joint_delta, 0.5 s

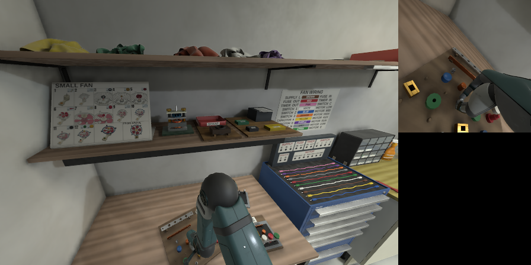R joints -24 43 133 -34 0, 453 188 29, 1 0 -100, 92 40 1, 1, tips 15 35 124, 16 57 125, 6 44 72. Torso joints 703. Base. Camera 33 169 872, 92 -4 -39, -4 -100 0

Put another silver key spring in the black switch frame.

R559418490591496499t501508498i501494498m500500494 B500500500
